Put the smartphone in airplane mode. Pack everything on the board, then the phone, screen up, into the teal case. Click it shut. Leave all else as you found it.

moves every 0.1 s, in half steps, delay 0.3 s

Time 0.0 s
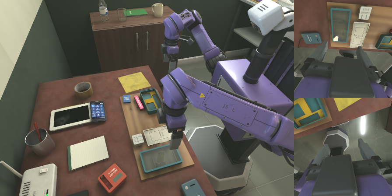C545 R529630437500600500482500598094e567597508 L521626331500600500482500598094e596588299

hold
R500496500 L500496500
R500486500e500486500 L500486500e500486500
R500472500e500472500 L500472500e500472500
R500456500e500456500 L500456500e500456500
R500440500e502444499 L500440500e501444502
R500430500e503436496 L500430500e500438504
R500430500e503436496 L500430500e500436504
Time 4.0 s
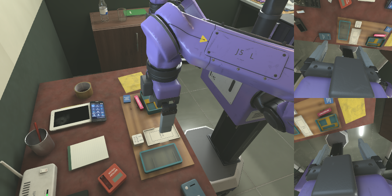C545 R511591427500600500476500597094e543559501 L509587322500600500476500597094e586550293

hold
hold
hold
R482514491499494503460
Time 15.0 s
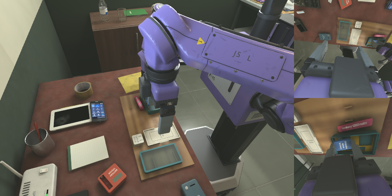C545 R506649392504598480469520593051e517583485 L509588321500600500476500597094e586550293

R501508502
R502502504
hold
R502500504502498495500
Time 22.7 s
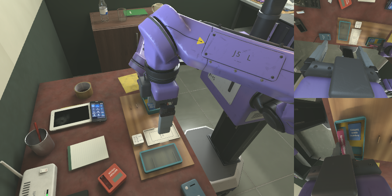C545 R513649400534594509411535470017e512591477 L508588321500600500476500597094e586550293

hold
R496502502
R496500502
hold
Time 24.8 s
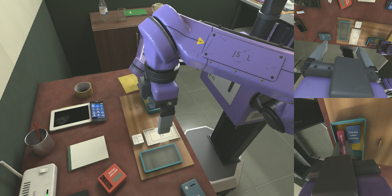C545 R512654400533594511411535470017e512594476 L509588321500600500476500597094e586550293

R496464497500500500530 L530500467
R493444486499500503500 L551500442
R489434470498500505500 L567500423
R478448435497500511500e492474445 L579500408e577536440
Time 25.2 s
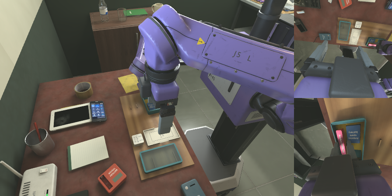C545 R512653400533594511411535470026e512594476 L509588321500600500476500597094e586550293

R466472398495500516500e488488414 L585500403e576554432
R458494373493500522500e487502390 L586500400e576562434
R454504357492502524500e492506378 L584502401e570566440
R452508354490502525500e498510373 L577500409e560562451
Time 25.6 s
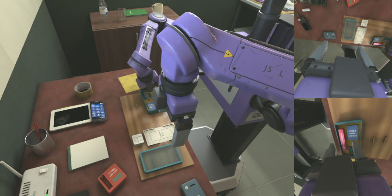C545 R511644397531595510410532470056e512588473 L518588311499600500476500597094e596553286

R454508353489502526500e506512371 L568500423e551554463
R453510355489500526500e515514371 L551500442
R452510358489500526500e525514373 L535500459
R458508373492500524500e532512383
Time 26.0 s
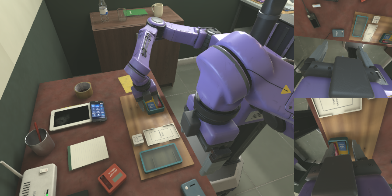C545 R504644377520598507407521470056e510588455 L530588295499600500476500597094e607563276

R465506392493502522500e533514398
R474504419493502517500
R482504446 L502500499
R489502470
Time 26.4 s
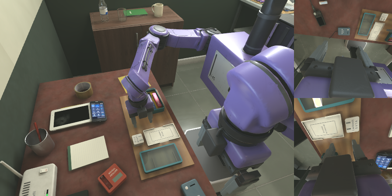C545 R496645355508600503405508469056e513590435 L537588288499600500476500597094e612568273

R495502485497500504500
hold
hold
R500500500
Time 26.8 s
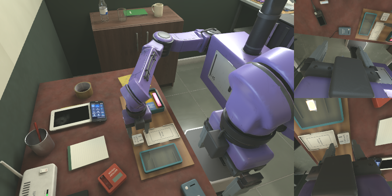C545 R493646345501600501405501470056e517592425 L537588287500600500476500597094e612568273

hold
R498502501
R498518501
R498534501
R500544500
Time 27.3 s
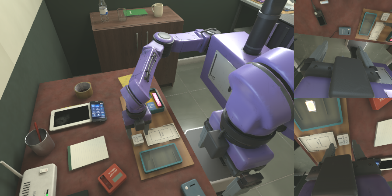C545 R493646344500600500405500470056e517592424 L537588287500600500476500597094e612568273

R500544500
R500538500
R500532500
R500522500
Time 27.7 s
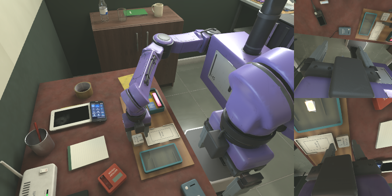C545 R492650344500600500405500470056e517594424 L537588287500600500476500597094e612568273

hold
hold
R500500500500498500474
hold
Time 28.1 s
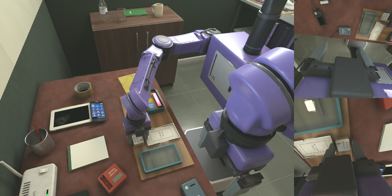C545 R492655344500600500405500469056e516596424 L537588287500600500476500597094e612568273

hold
R500500500500500500500
hold
hold
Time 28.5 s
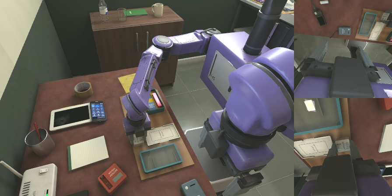C545 R492655344500600500405500469041e516596424 L537588287500600500476500597094e612568273

R501482502e499496503
R501464506500496500500e497490508
R504444521502486499500
R505436540504474498500
R509448567507452496500
R513464592509434495500e471488580
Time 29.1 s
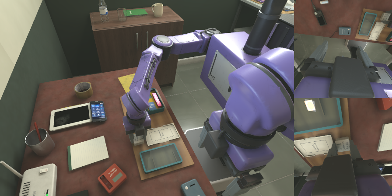C545 R492653344500600500405500468041e516596424 L537588287500600500476500597094e612568273

R517482613512418494500e469500599
R517492626512412494500e470508605
R518496632514408493500e477510608
R519498634514408493500e483516612
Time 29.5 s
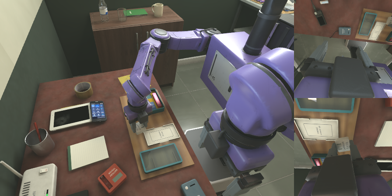C545 R494645354501600503416502446041e514592432 L537588287500600500476500597094e612568273

R519498634514408493500e489516607
R518500632514408493500e495520606
R517500630514408493500e503518606
R516500629515408495500e508524604
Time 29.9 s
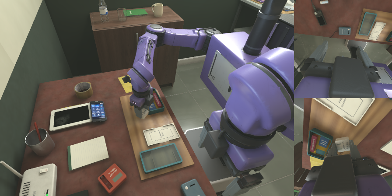C545 R497644374500600510451509413041e509593449 L537588287500600500476500597094e612568273

R514502621515412495500
R512504608512420494500
R511508588511440495500
R509510567507460496500
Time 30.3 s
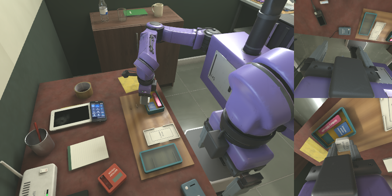C545 R499644393497599516497516401041e509597466 L537588287500600500476500597094e612568273

R507508544
hold
hold
hold
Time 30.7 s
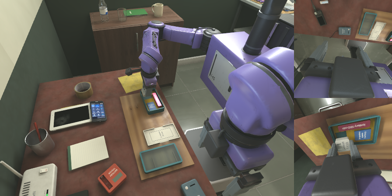C545 R501645407493598519528520406041e512600478 L537588287500600500476500597094e612568273

hold
R499512503502500495500
R499526503503502489500
R499536503504502487500
R499536503504502487500
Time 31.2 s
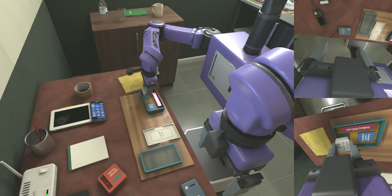C545 R501646409493598520530521407041e513600481 L537588287500600500476500597094e612568273

R501530502
R501522502502502495500
hold
R500506500
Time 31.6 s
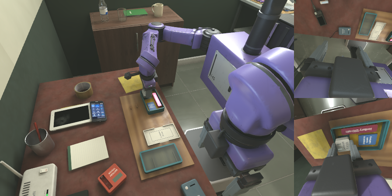C545 R501651409500598522531521407041e513602480 L537588287500600500476500597094e612568273

R499502498
R498500496
R498502496497498504500e501512502
R499502498496498509500e503518505
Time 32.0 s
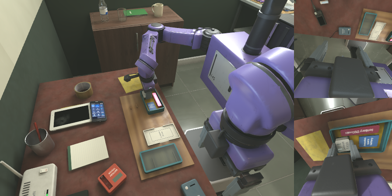C545 R501653409502597522531521407041e512604480 L537588287500600500476500597094e612568273

R503504501496496513500
R501504502497498515500
R501504502497498511500
hold
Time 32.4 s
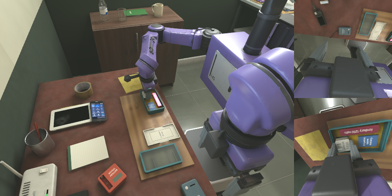C545 R501653409499598521531520407041e512605480 L537588287500600500476500597094e612568273

hold
hold
hold
R502500499500500500510
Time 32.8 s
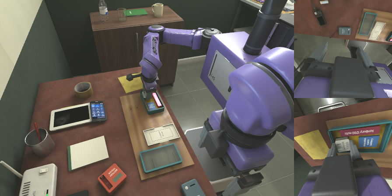C545 R501654409493598520531521407041e513607481 L537588287500600500476500597094e612568273

R502500499500500500509
hold
hold
R500496500
R500482500
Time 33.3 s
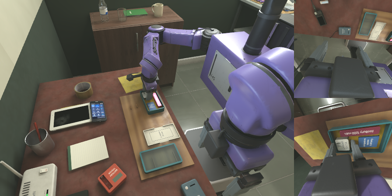C545 R501654409493598519531521407050e513607481 L537588287500600500476500597094e612568273

R501464497500500500540
R502444486500500500540
R506436468497500499530
R510452432495500498500
R516476395489502497500e479492414
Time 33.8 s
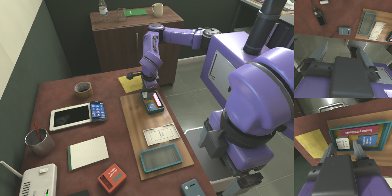C545 R501651409493598519531520407076e513605481 L537588287500600500476500597094e612568273

R520498368487502496500e479510392
R522508354486502494500e482526381
R522512350484502495500e491528377 L500500500
R524512349484502495500e499526375
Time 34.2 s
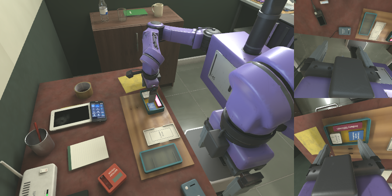C545 R503644398494598516531517406091e511599474 L537588287500600500476500597094e612568273

R524514349485500497500e508530379
R524514353485500497500e516528377
R520514367485500497500e521528391
R518512385486502498500e523526412
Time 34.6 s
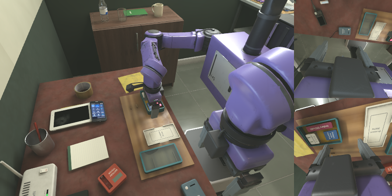C545 R506645375498600509530510405091e509603456 L537588287500600500476500597094e612568273

R512510418
R509506444493502499500
hold
hold
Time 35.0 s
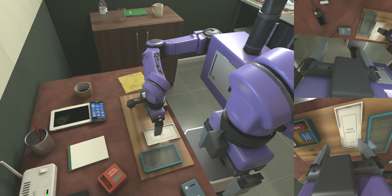C545 R509647355500600503530503405091e511606438 L537588287500600500476500597094e612568273

hold
hold
hold
R499518498498500501496
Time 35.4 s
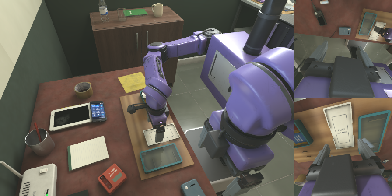C545 R510648350500600501529501404091e513607432 L537588287500600500476500597094e612568273

R499536498
R499546498
R499544498
R499538498e504532500
R500532500e504528503
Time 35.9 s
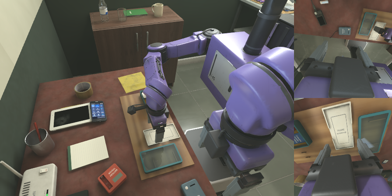C545 R509650350500600500529500404087e513609432 L537588287500600500476500597094e612568273

R500522500
hold
hold
R500502500500498500478
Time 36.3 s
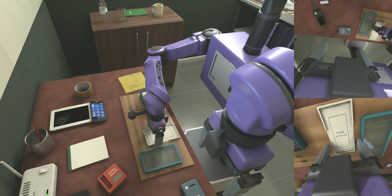C545 R509656349500600500529500404087e513613433 L537588287500600500476500597094e612568273

hold
hold
hold
hold
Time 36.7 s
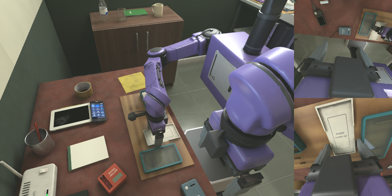C545 R509658349500600500529500404076e513614433 L537588287500600500476500597094e612568273

hold
R501482502499502498500
R500464504499504498500
R497440517500510500500
R496428531500520500500
R497438551500542500500e482450548
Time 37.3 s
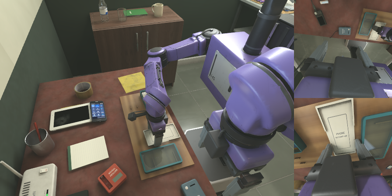C545 R509657349500600500530500404076e513614433 L537588287500600500476500597094e612568273

R495456565500564500500e480454566
R493478582502580499500e481464582
R491490592502590499500e484464591
R492496598501592497500e488466600
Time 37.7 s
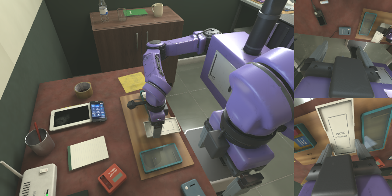C545 R509647354500600499517499401076e511607436 L537588287500600500476500597094e612568273

R493498600501594497500e495462604
R493500600501594497500e500466601
R493500600501594497500e506466600
R492500598502594499500e511468597
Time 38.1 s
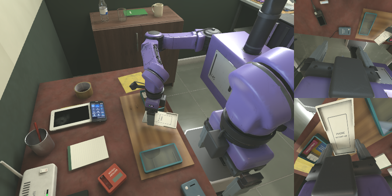C545 R508645368499600499471499404076e509601450 L537588287500600500476500597094e612568273

R493500596502592499500e516470593
R493502591502588499500e519476587
R493504582501580497500
R494506572501560497500
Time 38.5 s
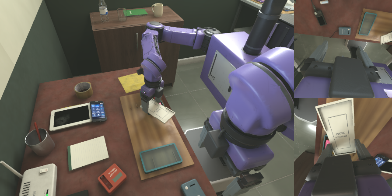C545 R507645383499600499429499430076e509596465 L537588287500600500476500597094e612568273

R496508558501540497500
R498508539
hold
hold
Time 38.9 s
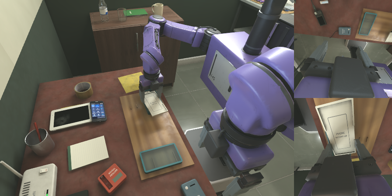C545 R506646395500600499407500463076e513593478 L537588287500600500476500597094e612568273

R499500503
hold
hold
R498506523501500502500
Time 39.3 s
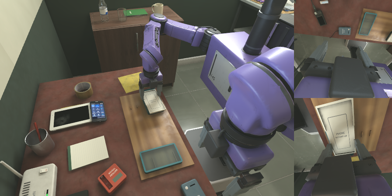C545 R505647399501600500405501469076e514593483 L537588287500600500476500597094e612568273

R495512543
R496518554500502496500
R499522550501502488500
R499520534e510518524
R500518518501500493500e505516515
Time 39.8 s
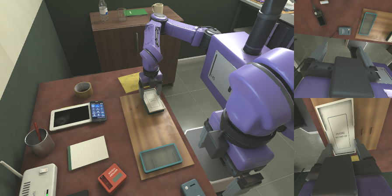C545 R505647403500600500405500469076e515593485 L537588287500600500476500597094e612568273

Re502516508
R497506504
R496502502
R495500503
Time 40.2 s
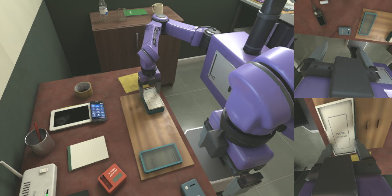C545 R505651408505600500405505469076e517595490 L537588287500600500476500597094e612568273

R496500502501500502500
R498502501501500506500
R500504500502500508500
R500506500503500510500
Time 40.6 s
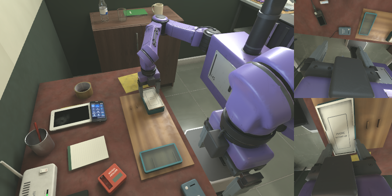C545 R504651408505600500405505469076e517597491 L537588287500600500476500597094e612568273

hold
R500502500500500504500
hold
hold
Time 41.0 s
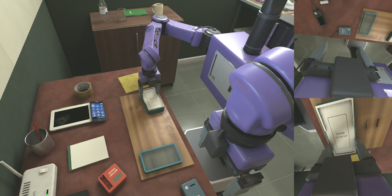C545 R504652408501600501405501469076e517596490 L537588287500600500476500597094e612568273

hold
R500500500500500500510
R500500500500500500507
hold
hold
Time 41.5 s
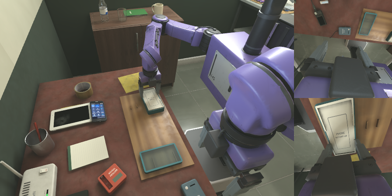C545 R504652408500600501405500469076e517596491 L537588287500600500476500597094e612568273

R500498500
R500482500
R500460500500500500490
R488436495
R473424487499500503500
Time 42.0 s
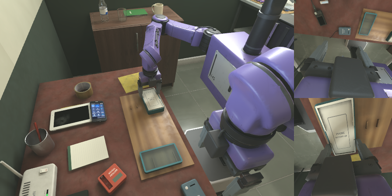C545 R504652408500600501405500469083e517596491 L537588287500600500476500597094e612568273

R436430472498500505500e488468463
R402444458497500508500e479482446
R374464447495500512500e473498433
R360480441494500514500e471508425
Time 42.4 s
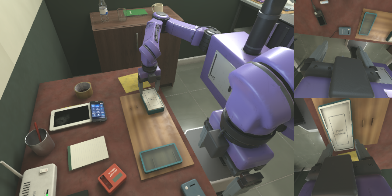C545 R503644408499600501405500469073e518592490 L537588287500600500476500597094e612568273

R355492439493500517500e472518422
R352498438494500519500e473524417
R352510438494500519500e476526409
R355520439494500519500e480528403
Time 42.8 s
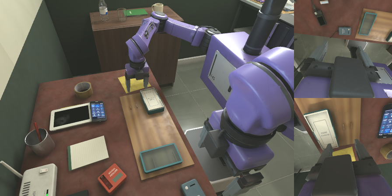C545 R486637401495600499405495469073e514590481 L537588287500600500476500597094e612568273

R365536443493500517500e486532406
R381544451494500514500e491534412
R407544462495500512500e495532428
R433536474e498526447
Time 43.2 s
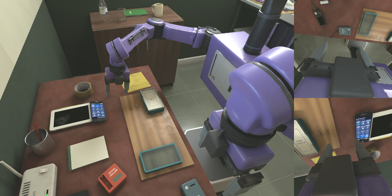C545 R464637391487599496406486469073e510593467 L537588287500600500476500597094e612568273

R461526484497500508500
hold
hold
hold
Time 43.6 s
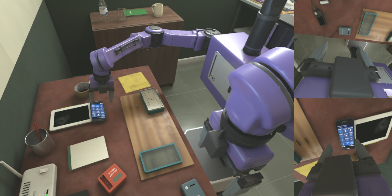C545 R448643385481598494407480470073e509598454 L537588287500600500476500597094e612568273

hold
R495522498500500500500
R489542497
R487558496
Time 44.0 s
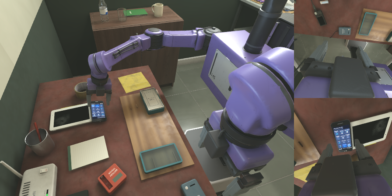C545 R445645384479598493407478470073e509599453 L537588287500600500476500597094e612568272

R487558496500498500500
R489550497500498500500
R492538497
R495526498
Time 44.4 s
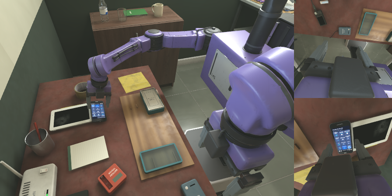C545 R444650383479598493407478470073e509601452 L537588287500600500476500597094e612568272

hold
hold
R500502500500500500482
hold
